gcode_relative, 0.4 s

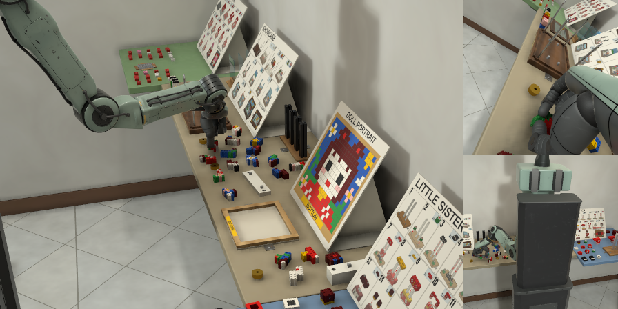R 560 316 26, 0 2 -100, 16 99 2, 1, tips 23 40 129, 25 69 131, 8 52 83, -13 48 73. Base. Camera 364 -1698 940, 12 90 -43, 99 -15 -5

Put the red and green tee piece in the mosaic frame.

G91 G1 X-1.5 Y-52.7 Z18.1 A0.1 B-0.1 C-17.4 S0.3
M100 (middle) 0.0 0.2 -4.6
M100 (ring) 0.0 1.4 -4.4
